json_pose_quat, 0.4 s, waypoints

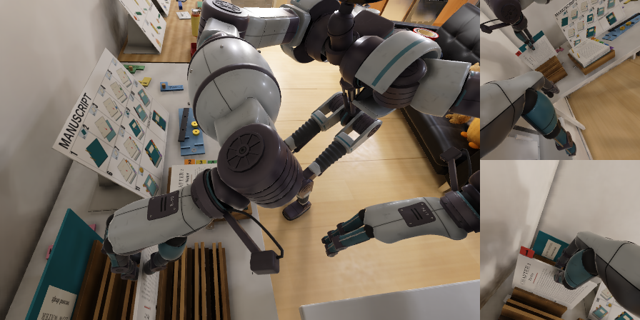R 878 336 225, 31 2 -95, 87 -41 27, 0, tips 22 47 153, 31 66 155, 7 68 154. L 475 479 157, 0 0 -100, -92 39 0, 119, tips 22 14 152, 30 -130 154, 6 -130 154. Base. Camera 820 481 614, -37 -52 -77, -86 50 8
{"right": {"position": [0.878, 0.336, 0.225], "rotation": [0.075, 0.828, 0.538, 0.138], "gripper": 0.000, "thumb": [0.022, 0.047, 0.153], "index": [0.031, 0.066, 0.155], "middle": [0.007, 0.068, 0.154]}, "left": {"position": [0.475, 0.479, 0.157], "rotation": [0.001, -0.553, 0.833, -0.001], "gripper": 0.119, "thumb": [0.022, 0.014, 0.152], "index": [0.030, -0.130, 0.154], "middle": [0.006, -0.130, 0.154]}, "base": [0.000, 0.000, 0.000]}

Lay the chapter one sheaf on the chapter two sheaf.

{"right": {"position": [0.875, 0.333, 0.305], "rotation": [0.070, 0.828, 0.540, 0.136], "gripper": 0.001, "thumb": [0.023, 0.066, 0.146], "index": [0.030, 0.053, 0.150], "middle": [0.007, 0.063, 0.151]}, "left": {"position": [0.475, 0.478, 0.157], "rotation": [0.000, -0.557, 0.831, 0.000]}, "base": [0.000, 0.000, -0.001]}
